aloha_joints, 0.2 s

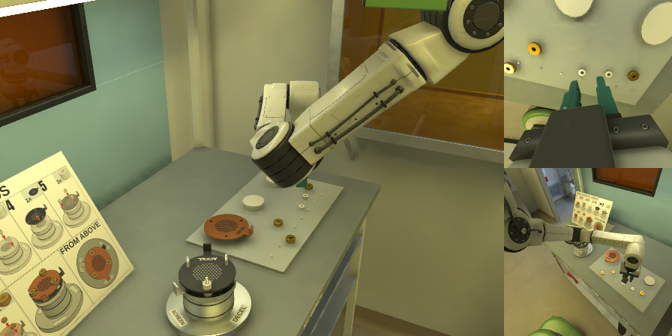R joints -23 47 93 100 -47 -95 -95, 631 -260 92, -1 1 -100, 31 -95 -1, 28. Torso joints 551. Base. Camera 397 835 688, 29 -85 -45, -95 -32 0
[-0.394, 0.817, 1.624, 1.742, -0.824, -1.657, -1.655, 0.30, 0.551, 0.000, 0.000, 0.000]

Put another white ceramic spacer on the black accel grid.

[-0.269, 0.790, 1.581, 1.635, -0.793, -1.611, -1.669, 0.30, 0.550, 0.000, 0.000, 0.000]
